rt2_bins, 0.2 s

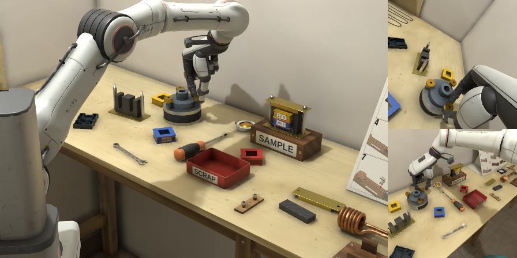R 644 -422 86, 1 -1 -100, 92 40 0, 9, tips 23 45 177, 22 87 178, 10 64 89, -14 60 80, -31 60 72. Base. Camera -1066 -263 799, 90 -8 -43, -8 -100 1

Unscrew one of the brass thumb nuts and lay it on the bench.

0 128 128 128 128 128 129 255 128 128 128 128 128 128 128 128 128 128 128 128 128 128 128 128 128 128
